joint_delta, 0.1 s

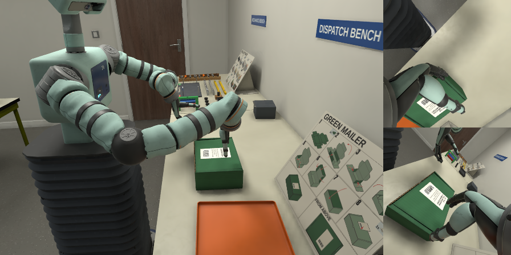R joints 54 50 -37 81 123 -92 -26, 525 -200 160, 0 1 -100, 11 99 1, 74, tips 12 -4 104, 17 83 105, 4 83 105. L joints 62 31 -63 123 91 -139 -34, 428 63 178, 92 8 -39, 39 2 92, 74, tips 13 4 105, 18 -83 105, 4 -82 105. Torso joints 299. Base. Camera 414 -971 585, 0 91 -41, 100 -2 -5

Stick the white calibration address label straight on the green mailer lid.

R485556522505561463482500t500499500i500500500m500500500 L500500500500499500500499t500500500i500501501m500500501
